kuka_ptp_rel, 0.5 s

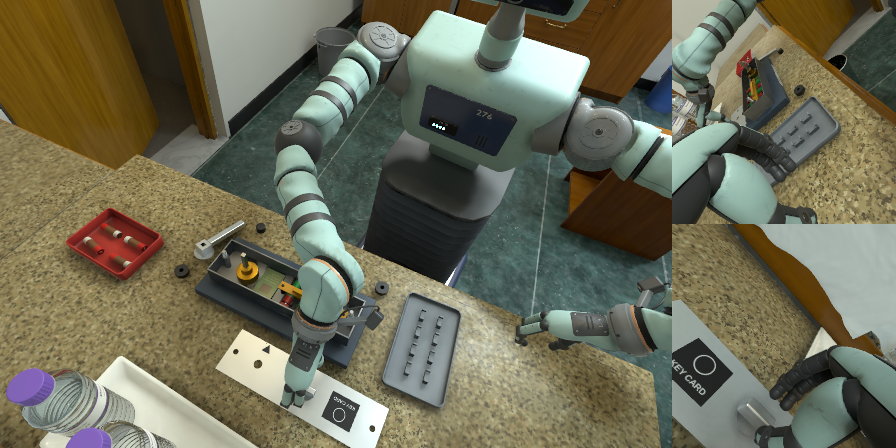R joints 94 24 -61 56 69 -79 71, 729 -9 40, 0 0 -100, 100 10 0, 24, tips 12 21 104, 20 58 105, 5 58 105. L joints 62 95 -42 112 141 -69 -26, 489 282 112, 1 0 -100, -29 96 0, 34, tips 13 -16 105, 20 -62 105, 5 -63 105. Torso joints 118. Base. Camera 852 72 646, -56 -27 -79, -52 85 8

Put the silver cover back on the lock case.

R: PTP_REL {A1 -1.44, A2 -0.95, A3 -0.52, A4 -1.35, A5 -1.96, A6 2.42, A7 -0.65}
R: GRIP(15.3)
R: SET_thumb({thumb_x -0.1, thumb_y 4.2, thumb_z 0.0})
R: SET_index({index_x 0.0, index_y -4.1, index_z 0.2})
R: SET_middle({middle_x 0.0, middle_y -5.0, middle_z 0.0})
